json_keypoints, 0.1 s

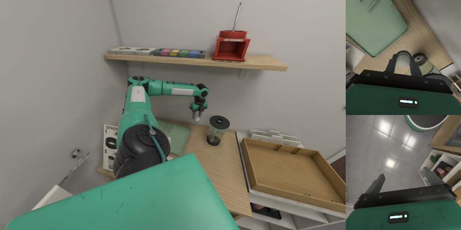R 442 -371 219, 0 0 -100, 0 100 0, 110. L 481 613 211, -1 0 -100, 100 -1 -1, 36. Base. Head 68 39. Camera 85 81 748, 28 72 -63, 93 -37 0
{"right": {"points": [442.1, -371.2, 338.7, 441.8, -436.2, 218.7, 441.8, -306.2, 218.7]}, "left": {"points": [482.4, 613.2, 331.0, 509.2, 613.1, 210.8, 453.1, 613.8, 211.3]}, "base": [0.0, 0.0, 0.000], "head": [1.194, 0.680]}

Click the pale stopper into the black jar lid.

{"right": {"points": [442.0, -371.2, 338.6, 441.7, -436.0, 218.5, 441.6, -306.0, 218.6]}, "left": {"points": [515.0, 584.4, 368.8, 536.9, 584.1, 248.6, 490.4, 584.8, 249.1]}, "base": [-0.1, 0.0, 0.000]}
